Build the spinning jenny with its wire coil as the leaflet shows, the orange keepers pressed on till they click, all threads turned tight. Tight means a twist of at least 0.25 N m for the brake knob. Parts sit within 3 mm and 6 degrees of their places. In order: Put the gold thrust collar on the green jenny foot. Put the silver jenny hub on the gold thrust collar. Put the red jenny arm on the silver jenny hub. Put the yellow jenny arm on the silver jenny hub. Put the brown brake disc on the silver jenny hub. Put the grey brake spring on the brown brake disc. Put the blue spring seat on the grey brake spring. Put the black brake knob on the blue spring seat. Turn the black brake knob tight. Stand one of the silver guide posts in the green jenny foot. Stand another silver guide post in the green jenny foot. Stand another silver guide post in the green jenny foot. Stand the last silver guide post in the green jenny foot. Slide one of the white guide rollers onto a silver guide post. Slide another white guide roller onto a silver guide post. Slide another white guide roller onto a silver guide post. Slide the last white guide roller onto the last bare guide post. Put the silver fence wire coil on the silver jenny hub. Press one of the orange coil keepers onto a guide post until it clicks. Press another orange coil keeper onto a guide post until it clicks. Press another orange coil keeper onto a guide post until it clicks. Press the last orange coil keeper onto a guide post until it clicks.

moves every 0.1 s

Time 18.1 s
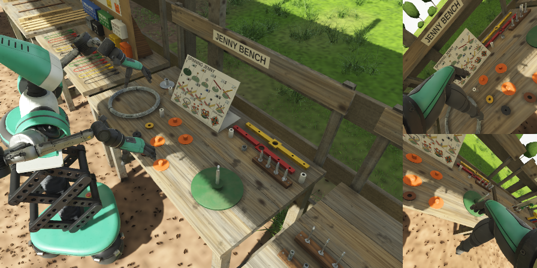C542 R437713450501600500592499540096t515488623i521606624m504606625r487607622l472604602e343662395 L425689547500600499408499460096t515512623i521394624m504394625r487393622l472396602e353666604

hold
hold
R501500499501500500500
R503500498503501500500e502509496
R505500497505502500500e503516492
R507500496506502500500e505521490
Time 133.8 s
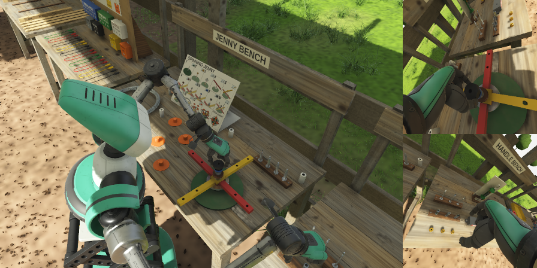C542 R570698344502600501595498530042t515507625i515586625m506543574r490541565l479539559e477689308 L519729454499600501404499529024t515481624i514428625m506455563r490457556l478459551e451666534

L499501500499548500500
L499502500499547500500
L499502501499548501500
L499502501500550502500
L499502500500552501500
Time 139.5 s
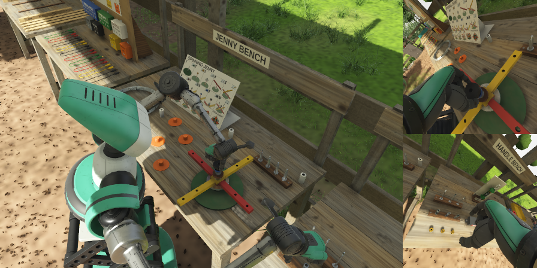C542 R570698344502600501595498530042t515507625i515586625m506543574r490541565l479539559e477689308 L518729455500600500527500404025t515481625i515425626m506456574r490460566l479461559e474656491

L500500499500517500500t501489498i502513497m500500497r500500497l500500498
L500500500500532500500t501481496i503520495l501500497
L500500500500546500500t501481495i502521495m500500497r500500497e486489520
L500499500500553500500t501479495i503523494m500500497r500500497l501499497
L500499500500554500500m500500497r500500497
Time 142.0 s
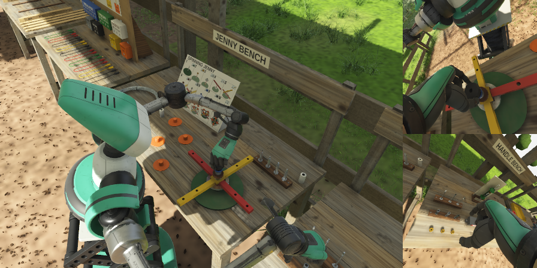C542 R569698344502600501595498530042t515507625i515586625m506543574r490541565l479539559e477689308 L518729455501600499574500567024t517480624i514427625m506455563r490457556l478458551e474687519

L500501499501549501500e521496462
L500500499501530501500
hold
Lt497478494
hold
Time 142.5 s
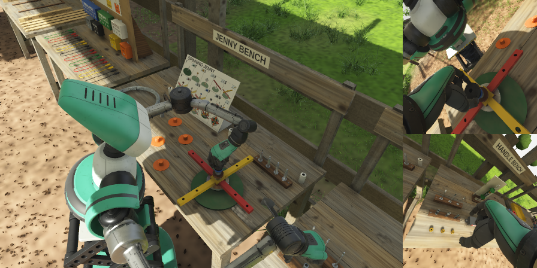C542 R569698344502600501595498530042t515507625i515586625m506543574r490541565l479539559e477689308 L518729455500600499596500528024t516480624i515427625m506455563r490457556l478458551e479686509

Lt498480495i503520495
Lt499491499i501509499
L500500499501498500500t501500500i499500500
L500500499501490500500t501501500i500499500
L500501499501479500500t501502500i500499500
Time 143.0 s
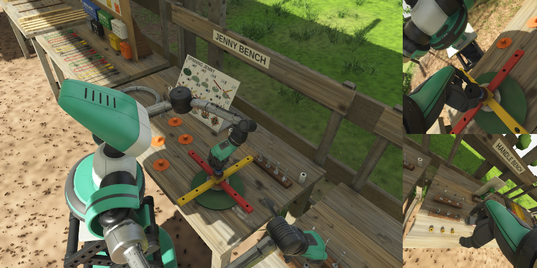C542 R569698344502600501595498530042t515507625i515586625m506543574r490541565l479539559e477689308 L518729455500600499595500533026t516481624i514425625m506455563r490457556l478458551e479686510

L500501499501464500500t500502500i500499500e486500525
L499500500500451500500t500504500i500497500
L499499501500444500500t500506500i500495500m500501505r500502504l500501501e470497542
L499499501499442500500t500505500m500501506r500501503l501502505
L499499500499441500500t499502500i500498500m500500506r500502507l500501504e462492539
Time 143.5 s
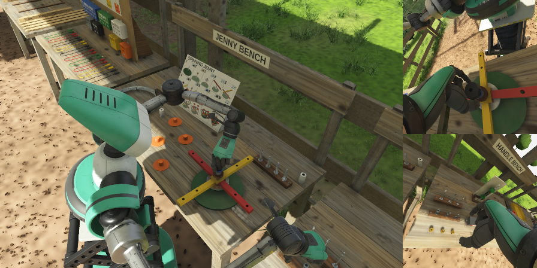C542 R570698344502600501595498530042t515507625i515586625m506543574r490541565l479539559e477689308 L519730455500600501550499586034t516487624i515420625m506456566r490458558l478459552e468686527

L499499500499441500500m500500506r500501504l500501503
L499498500499442499500m500500505l500500502e463482526
Re500500500 L499499500499443499500t500499500r500500502e467475517
L499499500499447499500m500500502l500500502e473467508
L499499499500451500500r500500502
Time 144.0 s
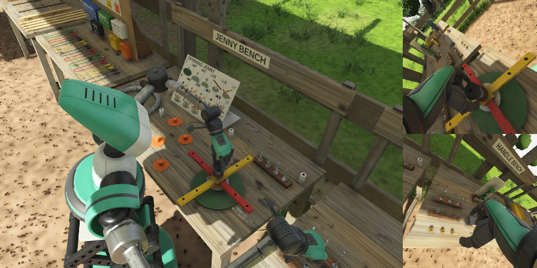C542 R569698344502600501595498530042t515507625i515586625m506543574r490541565l479539559e477689308 L518730455500600500446500584035t515488624i515419625m506456574r490460563l478460557e451676538

L500499499500454500500r500500502l500500502
L500500499500454500500r500500502
L500499500500454499500l501500501e503468481
L500499500500451499500l501501501
L500499500500446500500e519467462
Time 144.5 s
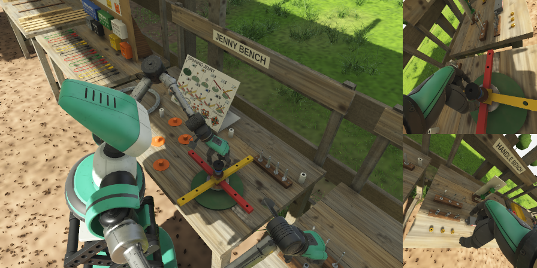C542 R570698344502600501595498530042t515507625i515586625m506543574r490541565l479539559e477689308 L518730455500600500402500520035t515487624i515419625m506456574r490460566l479461559e450661531

L500499499500442500500
L501498499501441500500e528475448
L500499499501441500500
L500499500500441500500e527490448
L499500500500441500500
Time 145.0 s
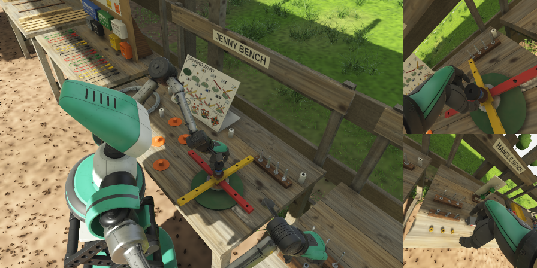C542 R570698344502600501595498530042t515507625i515586625m506543574r490541565l479539559e477689308 L519730455500600499431500428035t515487624i515419625m506456574r490460566l479461560e463651508

L499500500500441501500e523503456
L498501499500441501500
L499500499500441501500
L499500499500454501500
L499500499500476501500
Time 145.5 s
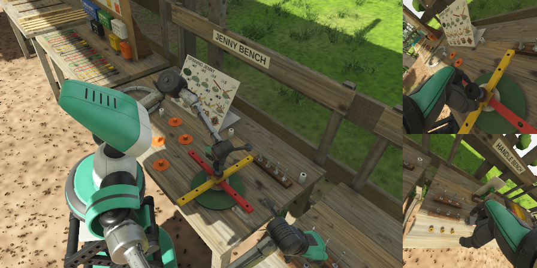C542 R570698344502600501595498530042t515507625i515586625m506543574r490541565l479539559e477689308 L519730455500600500521500402035t515487624i515419625m506456574r490460566l479461560e473655492

hold
hold
L500500500500500500500
hold
hold
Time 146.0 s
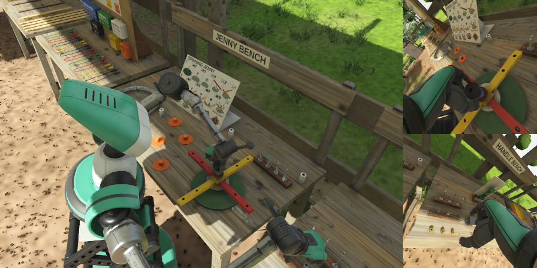C542 R570698344502600501595498530042t515507625i515586625m506543574r490541565l479539559e477689308 L519730454500600500527500404035t515487624i515419625m506456574r490460566l479461560e474656491

L499499501499498500500t500497500i500503500
L499498501499496500500t500492500i500508500e499498499
L499499501t500488500i500512500
L500500500500500500500t500497500i501503500
L500501500500507500500t501492498i502509498m500500498r500500498l500500498
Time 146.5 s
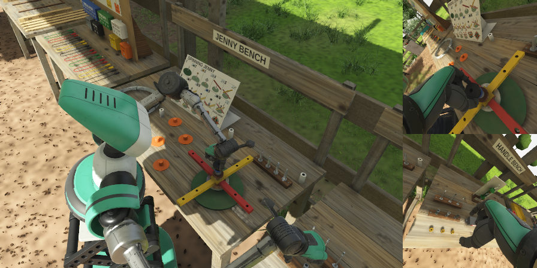C542 R570698344502600501595498530042t515507625i515586625m506543574r490541565l479539559e477689308 L518729455500600499530500405025t515481625i514425626m506456574r490460566l479461560e474656491

L500501500500517500500t501484496i502517496m500500497r500500497
L500500500500533500500t501480495i502521495m500500497l501500497
L500500500500546500500m500500497r500500497e486488519
L500500500500553500500t501479496i503522495m500500497r500500497l501499497
L500500500500554500500m500500497
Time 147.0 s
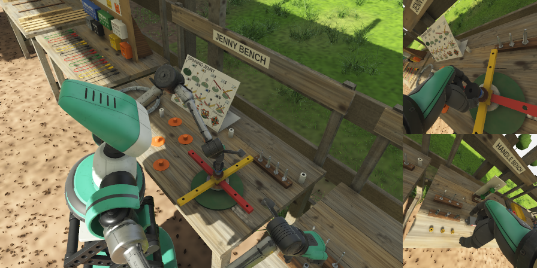C542 R569698344502600501595498530042t515507625i515586625m506543574r490541565l479539559e477689308 L518730455499600499471499404023t516480624i514426625m507456570r491460562l479461556e469652498

L500500500500554500500t501479495m500500497r500500497l500500498e479496538
L500500500500554499500m500500497l500500498
L500500500500555499500m500500497r500500497l500500498
L500500500500555500500e474515548
L500501500500554500500m500500497r499499498l500499498
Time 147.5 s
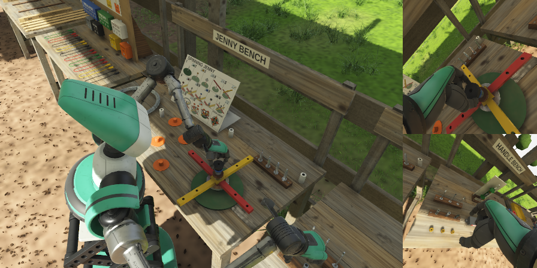C542 R569698344502600501595498530042t515507625i515586625m506543574r490541565l479539559e477689308 L518730455499600499405499468023t516480624i514426625m507456565r491460558l479460553e457654520

L500501500500554500500e475523541
L500501501500552500500
L500501501500549500500m500499499r500498499l500499499
L500501500500547500500
L500501500500546500500
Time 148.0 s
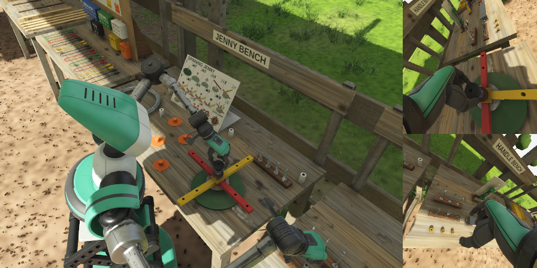C542 R569698344502600501595498530042t515507625i515586625m506543574r490541565l479539559e477689308 L518730455499600500415499553024t516480624i514426625m507455562r490458556l478459551e448666536

L500501500500547500500
L500502500500548500500t500479495
L500502500500550501500
L500502500500552501500
L500502500500554501500e533519480
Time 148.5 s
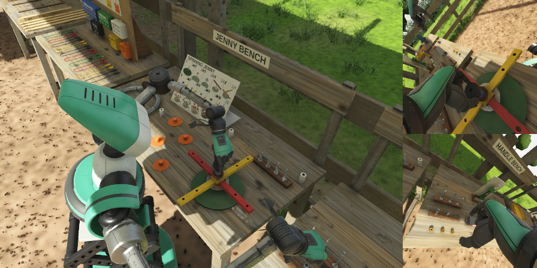C542 R569698344502600501595498530042t515507625i515586625m506543574r490541565l479539559e477689308 L518729455501600500482500598024t516480624i514426625m507455562r490458556l478459551e456681536

L500502500500556501500
L500501500500556502500t498479495e537508466
L500501500500556502500
L499501499501556501500
L499501499501556501500e529501457
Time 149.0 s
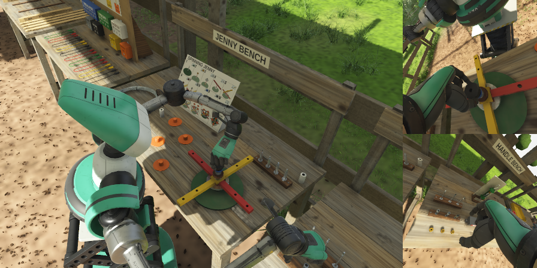C542 R569698344502600501595498530042t515507625i515586625m506543574r490541565l479539559e477689308 L518729455500600499563501578024t515479624i514426625m507455562r490458556l478459551e473686520

L500501499501551501500
L500501499501532501500
L499501499
L499501499501503500500
hold
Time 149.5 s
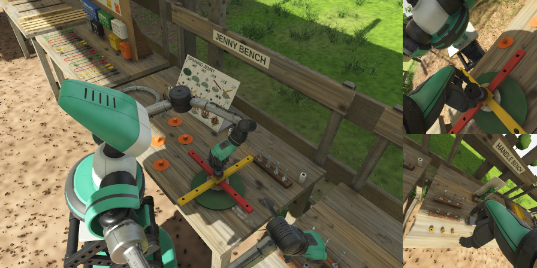C542 R569698344502600501595498530042t515507625i515586625m506543574r490541565l479539559e477689308 L518730455500600498595500532024t515479624i514426625m507455562r490458556l478459551e479685510

Lt500480496
L499501499501499501500t500491498i502510498
L499501499501498501500t499500500i500499500
L499501499501490501500t500501500
L499501499501480500500t500501500i500498500
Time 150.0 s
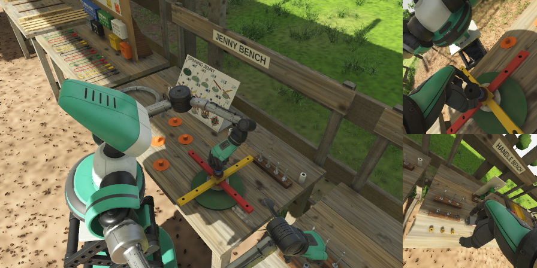C542 R570698344502600501595498530042t515507625i515586625m506543574r490541565l479539559e477689308 L518730455500600499592501540027t514482624i514424625m507455562r490458556l478459551e479686511

L499500500501466500500t500501500i500498500e486497524
L499500501500453500500t501503500i500497500
L499499501500445500500t501506500i500495500m500501505r500502503l501502502e470496541
L499499500499442500500t501506500i500496500m500502507r500502506l500502505
L500499500499441500500t500503500i500498500m500502508r500502506e462490537
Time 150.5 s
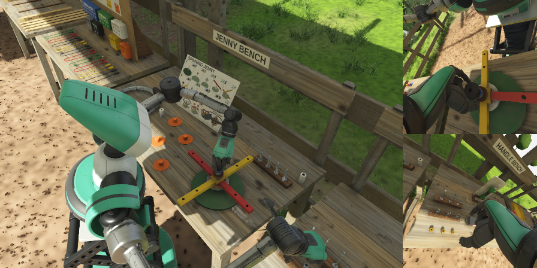C542 R570698344502600501595498530042t515507625i515586625m506543574r490541565l479539559e477690308 L518730455500600500530500595035t515488624i515419625m507457568r490460560l478461554e467685527

L500499500499441500500m500500506r500500503
L499498500500442500500t500499500m500499505r500500502l500499503
L498499499499445500500r500500502e469477515
L499498499499448499500l501500502e474467506
L500499499499452499500r500500502
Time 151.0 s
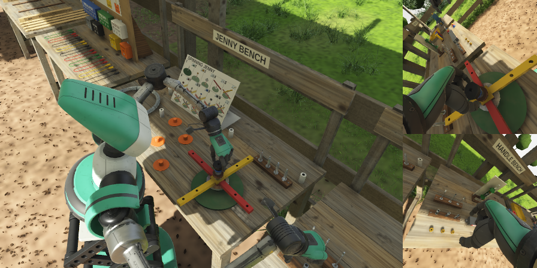C542 R569698344502600501595498530042t515507625i515586625m506543574r490541565l479539559e477689308 L518730455500600500439500579035t515488624i515419625m507456574r490460564l478460558e450674538

L500499499500454500500r500500502l500500501e490465490
L500499499500454500500l500500501e499472487
L500499500500453500500e508485487
L500499500500451500500
L500499500500447500500l500501501
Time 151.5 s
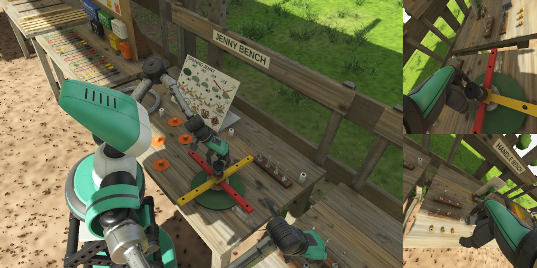C542 R569698344502600501595498530042t515507625i515586625m506543574r490541565l479539559e477690308 L518730455499600499401499510035t515488624i515419625m507456574r490460566l478460559e451663532

L501498499500443500500e528475458
L501499499501441500500
L500499499501441500500e531483447
L499500500501441500500
L500500500500441501500e526497452
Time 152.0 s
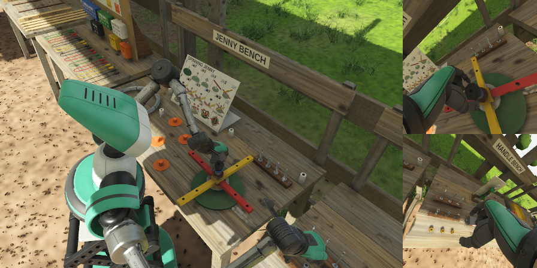C542 R569698344502600501595498530042t515507625i515586625m506543574r490541565l479539559e477689308 L519730455501600499431500428035t515488624i515419625m507456574r490460566l478461560e465654510

L499501499500441501500l501500500e523502456
L499500499500441501500e519503458
L499500499500441501500
L499499499500450501500
L499500500500471501500
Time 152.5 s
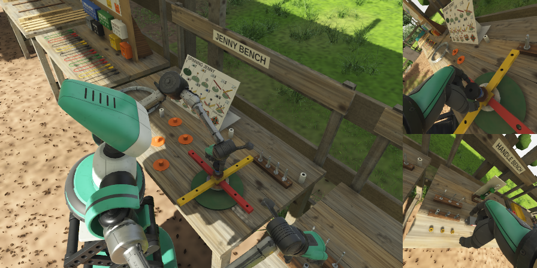C542 R570698344502600501595498530042t515507625i515586625m506543574r490541565l479539559e477689308 L518730455500600500528500404035t515488624i515419625m507456574r490460566l479461560e474656492

hold
hold
hold
L500500499500500500500
L500500500
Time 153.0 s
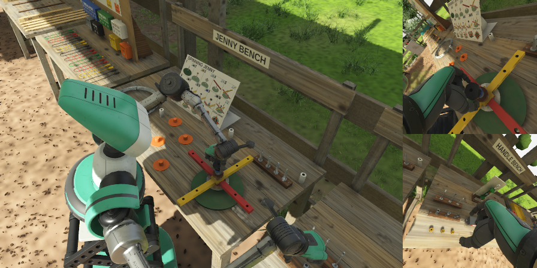C542 R569698344502600501595498530042t515507625i515586625m506543574r490541565l479539559e477689308 L518730455500600500531500405035t515488624i515419625m507456574r490460566l479461560e475657492

Lt500496500i500505500
L500499500500498500500t500490500i500510500
L500499499500497500500t500488500i500512500
Lt500497500i501503500
L500501500500502500500t501493498i502510498m500500498r500500498l500499498
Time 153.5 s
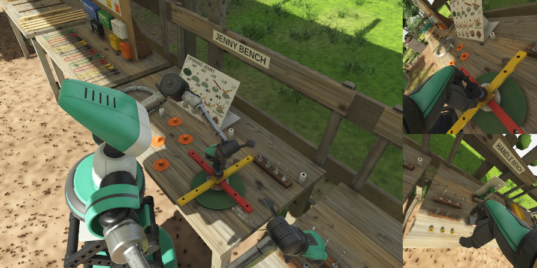C542 R570698344502600501595498530042t515507625i515586625m506543574r490541565l479539559e477689308 L518730455500600500534500406025t515481625i515424626m507456574r490460566l479461560e475658491

L500501500500510500500t502484496i503518495m500500497r500500497l500500497e497495499
L500500500500522500500t502481496i503521495m500500497
L500500499500538500500t501479496i502522495m500500497r500500497l501500497
L500500500500550500500i502522495m500500497r500500497
L500500500500555500500m500500497l501499498e482489529
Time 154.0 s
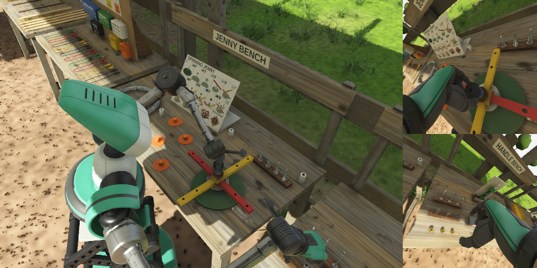C542 R569698344502600501595498530042t515507625i515586625m506543574r490541565l479539559e477689308 L518730455499600500477500403023t515479624i514426625m507456569r490460561l479461555e471654496

L500500500500556500500m500500497r500500497l500500498
L500500500500556500500e477496540
L500500500500556500500m500500497r500499497l500500498
L500500500500556500500
L500501500500556500500t502479495m500500497l500499498e473517548
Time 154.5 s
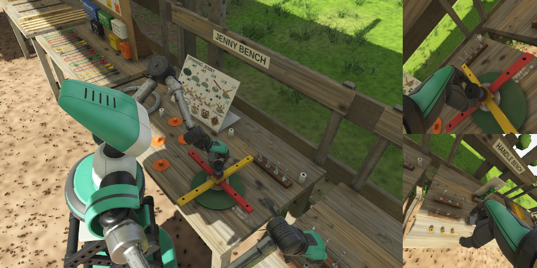C542 R569698344502600501595498530042t515507625i515586625m506543574r490541565l479539559e477689308 L518730455499600500406499465023t515480624i514426625m507456565r491459557l479460553e460654517

L500501500500556500500m500499498r499499499
L500501500500555500500e475524539
L500501500500551500500
L500501500500548500500t501479495r500499499l500499499
L500501500500547500500
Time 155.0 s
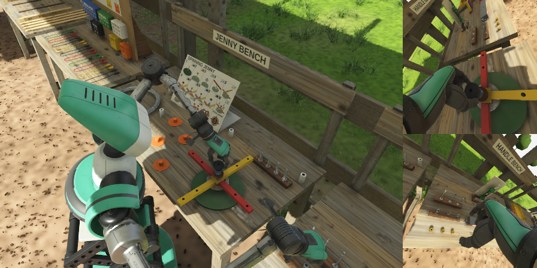C542 R569698344502600501595498530042t515507625i515586625m506543574r490541565l479539559e477689308 L518730455499600501415499552024t515480624i514427625m507455563r490458556l478459551e449666535

L500501500499546500500
L500502500499546500500
L500502500500548501500
L500502500500551501500
L500502499500554501500e531523484
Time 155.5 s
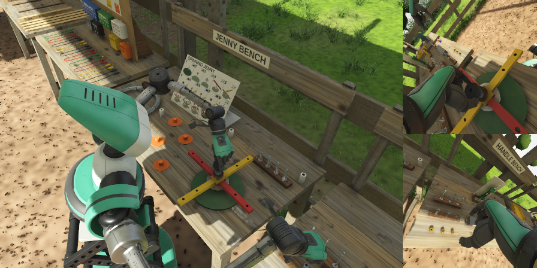C542 R569698344502600501595498530042t515507625i515586625m506543574r490541565l479539559e477689308 L518730455500600500481500598024t516480624i514426625m507455563r490458556l478459551e454680537

L500502499500556501500
L500502499500558501500e538511468
L500502499500558501500
L500501499501557501500
L500502499501557501500e534504455
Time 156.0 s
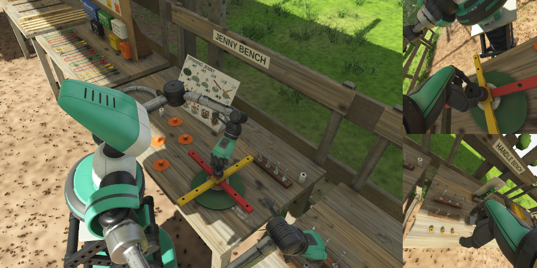C542 R569698344502600501595498530042t515507625i515586625m506543574r490541565l479539559e477689308 L518730455501600499571500571024t517480624i514426625m507455563r490458556l478459551e471686522

L500502499502557501500
L499501499502551501500t498479495r500499500e521497461
L499501499502531501500
L500501499501512501500
L500501499501503501500
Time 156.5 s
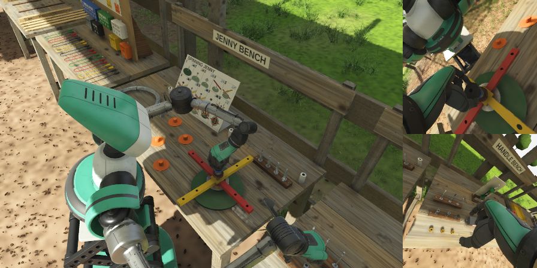C542 R569698344502600501595498530042t515507625i515586625m506543574r490541565l479539559e477689308 L518730455500600499598500522024t516480624i514426625m507455563r490457556l478459551e480685508

hold
Lt499481496i503520496
L499501499501499501500t499492499i501509499
L499501499501497500500t500501500i499500500
L499501499501489500500t500501500i500499500
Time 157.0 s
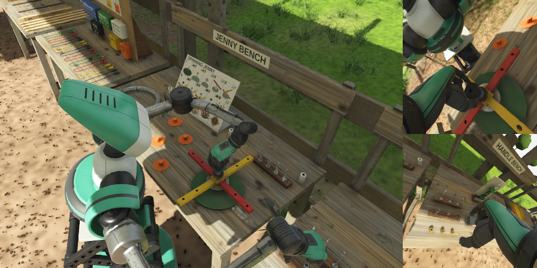C542 R569698344502600501595498530042t515507625i515586625m506543574r490541565l479539559e477689308 L518730455500600499597500523025t515481625i515426625m507455563r490457556l478459551e480685508

L500501499500479500500t500501500i500498500
L500501500500465501500t500502500i500498500e487500524
L499500500500452500500t501503500i500497500
L499499501500444500500t500506500i500495500m500501505r500502503l500501503e471495542
L499499501499441500500t500506500m500502507r500502506
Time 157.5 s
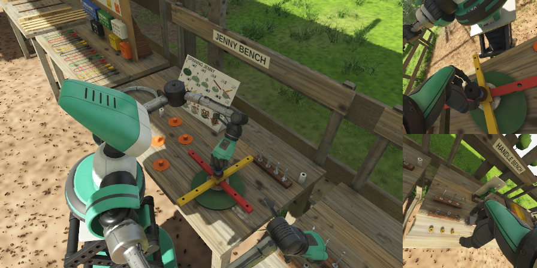C542 R570698344502600501595498530042t515507625i515586625m506543574r490541565l479539559e477689308 L519731455500600500556500583033t515486625i514420626m507456566r490458558l478459552e472685521

L499499500499441500500t500503500i501498500m500502508r500501504l501502506
L499499500499441500500m500500506r500500502l501501503e461489535
L499498500500443500500t500499500i500501500r500500502
L499498500500445499500m500499502l500500502
L499498499499448499500r500500502e473471509
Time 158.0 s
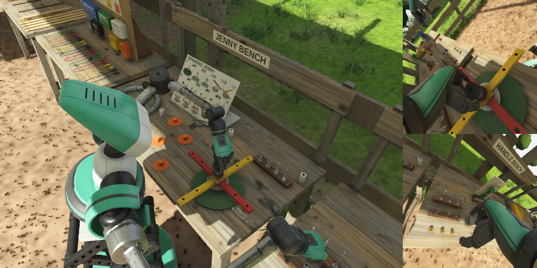C542 R570698344502600501595498530042t515507625i515586625m506543574r490541565l479539559e477689308 L518730455500600501461499592035t515488625i515419626m507456573r490459562l479461557e454679537

L499499499499452499500r500500502
L500498499499454499500r500500502l500500502
L500500499500455500500r500500502e494468489
L500499500500455500500e503477486
L500499500500453500500r500501501e513489485
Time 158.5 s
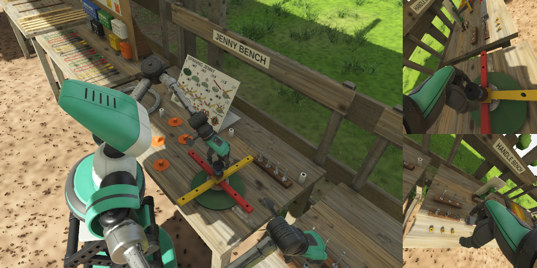C542 R569698344502600501595498530042t515507625i515586625m506543574r490541565l479539559e477689308 L518730455499600500410499544035t515488625i515419626m507456574r490459565l478461559e449664534

L500499499500447500500r500501501
L500500500500443500500
L501499499500441499500e530476454
L501499499500441500500
L500499499501441500500e530486447
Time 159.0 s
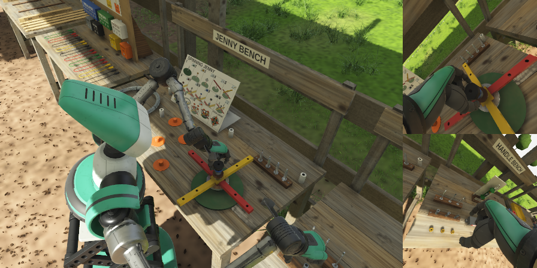C542 R570698344502600501595498530042t515507625i515586625m506543574r490541565l479539559e477689308 L519730455500600499418499443035t515488625i515419626m507456574r490460566l478461559e461656518

L499500500501441501500e526489447
L499500500501441501500
L499499499500441501500e520502457
L499500499500441501500
L499500499500450501500
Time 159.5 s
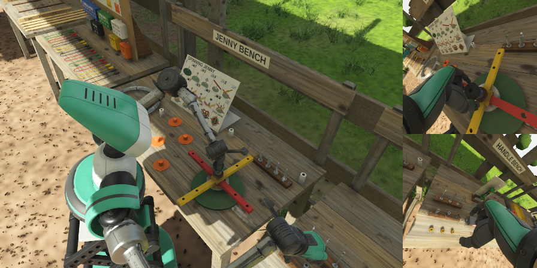C542 R570698344502600501595498530042t515507625i515586625m506543574r490541565l479539559e477689308 L519730455500600500505500400035t515488625i515419626m507456574r490460566l478461559e472655496

L499500499500471501500
L499500500500490500500
hold
hold
hold
hold
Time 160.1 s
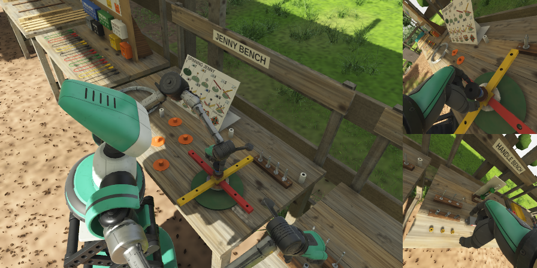C542 R570698344502600501595498530042t515507625i515586625m506543574r490541565l479539559e477689308 L518730454500600500521500402035t515488625i515419626m507456574r490460566l478461559e475658493

L500499500500498500500t500496500i500504500
L500498501500496500500t500490500i500510500
Lt500488500i500511500
L500500500500500500500t500498500i501503500
L500501499500508500500t500494498i501508498m500500499r500500498l501500499
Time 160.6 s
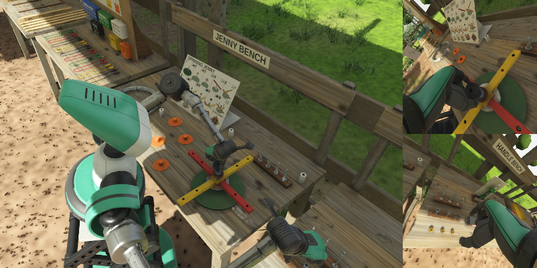C542 R570698344502600501595498530042t515507625i515586625m506543574r490541565l479539559e477689308 L518730455500600500524500403026t515481625i515425626m507456574r490460566l478461559e475658493

L500500499500517500500t501486497i502516496m500500497r500500497l501500497
L500500500500533500500t501481496i502521495e490490512
L500500500500546500500t501483496i503520495m500500497r500500497l501500497
L500499500500553500500t501479495i503523494m500500497r500500497
L500499500500554500500m500500497r500500497l500500498e480493535
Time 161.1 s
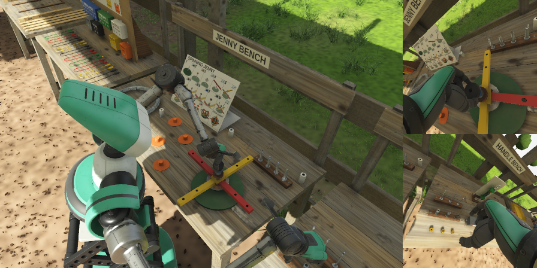C542 R569698344502600501595498530042t515507625i515586625m506543574r490541565l479539559e477689308 L518730455500600500465500406023t515480624i514426625m507456570r490460562l479461556e470654501

L500500500500554500500m500500497r500500497l500500498
L500500500500554500500m500500497l500500498
L500500500500554500500m500500497r500499497l500499498e474510547
L500500500500555500500
L500500500500555500500i504522495m500499497l500499499e472520544
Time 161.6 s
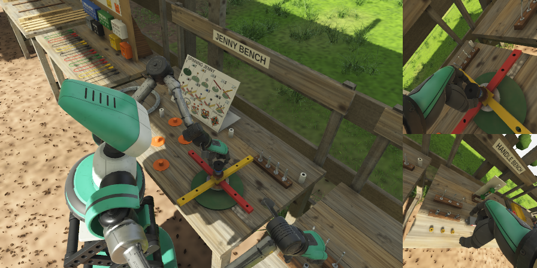C542 R569698344502600501595498530042t515507625i515586625m506543574r490541565l479539559e477689308 L518730455499600500403499474023t515480624i514427625m507456565r491459558l479460552e458657522

L500500500500554500500r499499499l500499499
L500500500500552500500
L500501500500549500500
L500501500500547500500r500499499l500499499
L500501500500547500500
